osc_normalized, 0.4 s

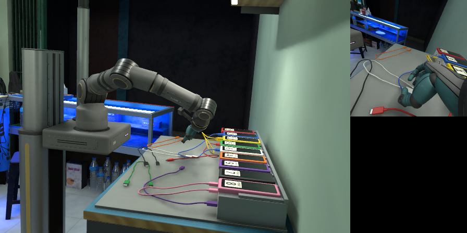R 456 -1 932, -49 7 -87, 15 99 -1, 11, tips 15 22 91, 15 56 92, 5 37 62. Base. Camera 618 -1252 1250, -16 97 -17, 98 17 6

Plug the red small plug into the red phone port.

[-0.057, -0.101, -0.126, 0.007, -0.001, 0.658, 0.72, 0.000, 0.000, 0.000, 0.000, 0.000, 0.000, 0.000, 0.000, 0.000, 0.000, 0.000, 0.000]
